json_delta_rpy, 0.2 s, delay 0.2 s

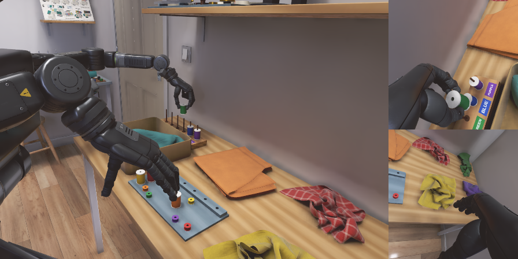R 421 -326 270, 0 0 -100, 100 0 0, 96, tips 15 -12 123, 21 106 124, 4 106 125, -13 107 122, -28 104 102. L 581 447 183, 0 -1 -100, -99 17 0, 24, tips 14 -24 125, 24 -64 126, 6 -64 125, -10 -41 59, -22 -41 53. Base. Camera 456 -741 559, 14 91 -38, 99 -14 3

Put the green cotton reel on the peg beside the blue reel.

{"right": {"position": {"x": 0.3, "y": 0.3, "z": -0.1}}, "left": {"position": {"x": 2.3, "y": 10.7, "z": -18.5}, "grip": 0.10}}
